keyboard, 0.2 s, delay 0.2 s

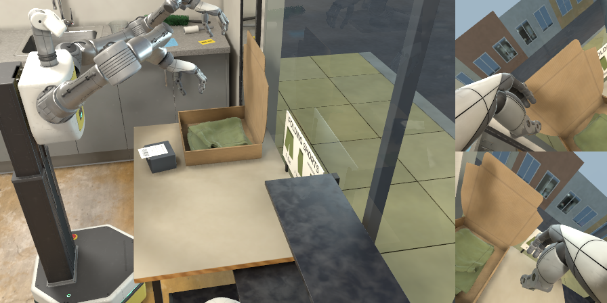R -139 756 1515, 17 98 3, 97 -17 16, 45, tips 14 20 134, 25 82 135, 6 82 135, -11 82 131. L -49 660 1882, 23 97 0, -97 23 1, 37, tips 14 -24 135, 25 -77 135, 6 -78 135, -12 -79 132. Base. Camera 1139, 0 57 82, 100 0 0

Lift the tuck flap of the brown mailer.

R> x1 L> d25 r7 s5 q3 l1
